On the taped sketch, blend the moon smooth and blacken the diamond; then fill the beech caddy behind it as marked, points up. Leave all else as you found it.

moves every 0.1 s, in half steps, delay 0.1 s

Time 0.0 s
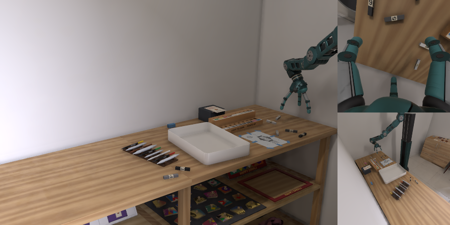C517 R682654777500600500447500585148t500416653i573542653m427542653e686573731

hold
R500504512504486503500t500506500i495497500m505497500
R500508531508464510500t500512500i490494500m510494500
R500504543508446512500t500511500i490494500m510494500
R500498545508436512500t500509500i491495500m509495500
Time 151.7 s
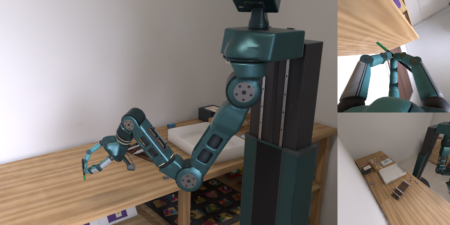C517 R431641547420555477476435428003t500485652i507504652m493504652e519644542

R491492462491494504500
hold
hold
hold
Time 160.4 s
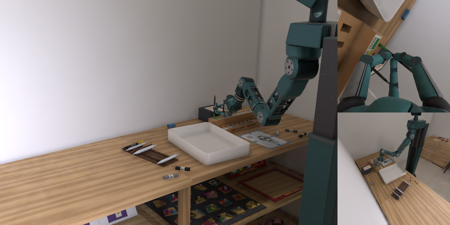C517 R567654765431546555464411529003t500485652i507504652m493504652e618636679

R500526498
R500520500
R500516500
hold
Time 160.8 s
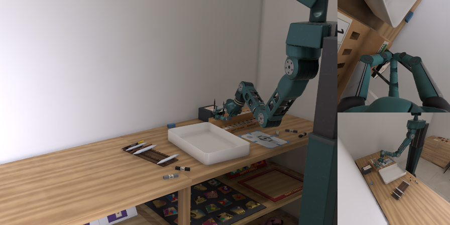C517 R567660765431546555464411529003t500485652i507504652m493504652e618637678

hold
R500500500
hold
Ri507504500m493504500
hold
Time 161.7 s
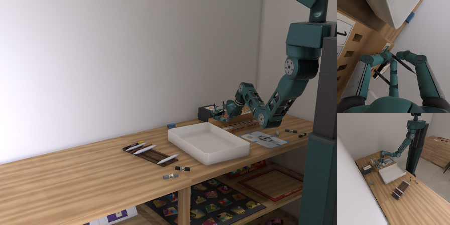C517 R567660765431546555464411529016t500485652i515508652m486508652e618637678

Ri499499501m501499501
hold
hold
hold
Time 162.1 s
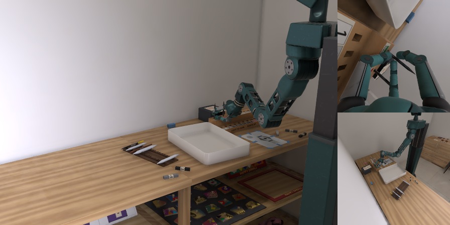C517 R567660765431546555464411529014t500485652i514508653m486508653e618637678

hold
hold
R519480487503500496500t500495500i504502500m496502500
R543464478504496489500
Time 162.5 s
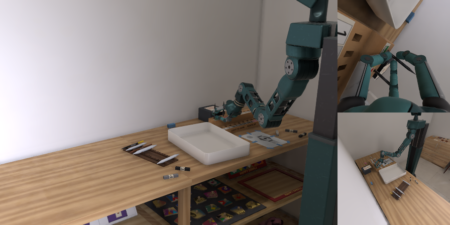C517 R569659764431547556463412529015t500484652i514508653m486508653e619638677

R572480477506488469500
R595508481508480447500
R605522481508476436500
R612524481504476434500
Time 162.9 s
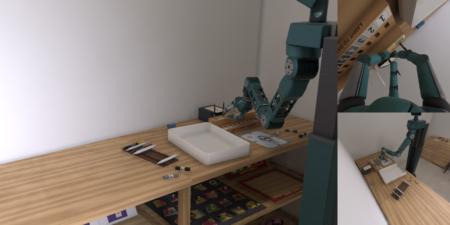C517 R588658759443565551433428517023t500480652i517510653m483510653e622639676

R616522477504476434500
R617520475506474438500
R619520476508472438500
R619518476508472438500
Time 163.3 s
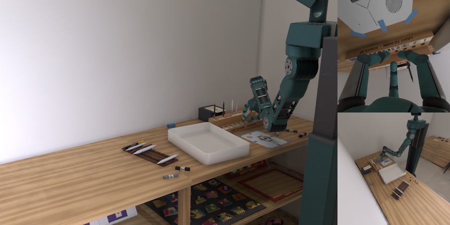C517 R614663754469584545406466499023t500480652i517510653m483510653e625642671

R617518473508474436500
R617518471506478436500
R617516471506478436500
R617512471504478436500
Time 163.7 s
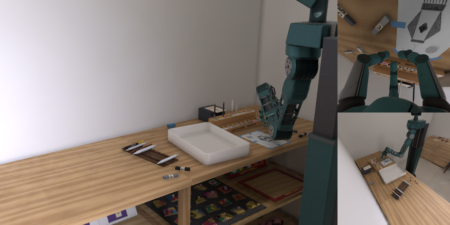C517 R640667748502589546403512481023t500480652i517510653m483510653e629648659

R617508473501476433500
R615504475496474434500
R609502474492472433500
R597502472490474437500
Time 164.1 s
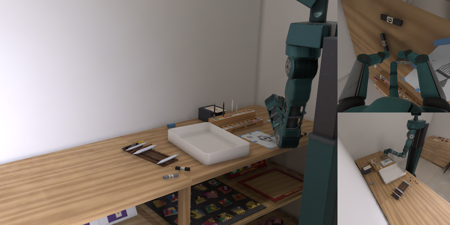C517 R666668742535581547425554462023t500480652i517510653m483510653e632652645

R574514475491478449500
R548528483492484466500
R522536492495492483500
R504532499499498494500
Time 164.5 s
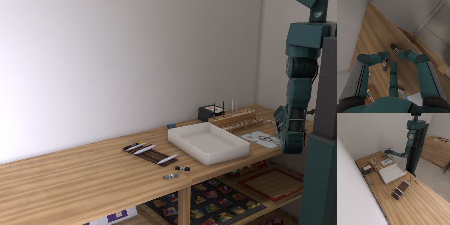C517 R678673738550573547448569450023t500480652i517510653m483510653e633653637

R500518500
R500506500
R500502500
hold
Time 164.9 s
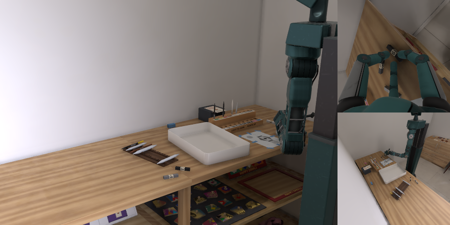C517 R678675738550572548448569450023t500480652i517510653m483510653e633653636

hold
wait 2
R498508500
R496516499
R498518500
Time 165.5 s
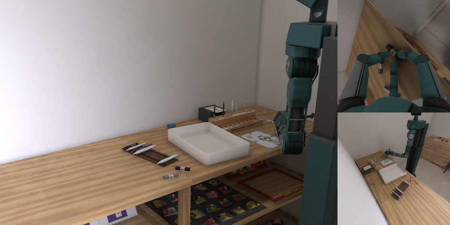C517 R678677738550572548448569450023t500480652i517510653m483510653e633653636

R500514500502500500500
R500510500
hold
hold
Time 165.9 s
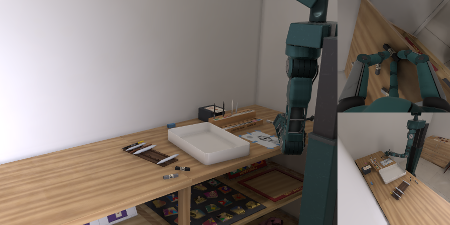C517 R678679738550572548448570451023t500480652i517510653m483510653e633653636

R500502500t500502500i497498500m503498500
Rt500505500i495497500m505497500
R500504500
Rt500505500i495497500m505497500
Rt500505500i499500500m501500500
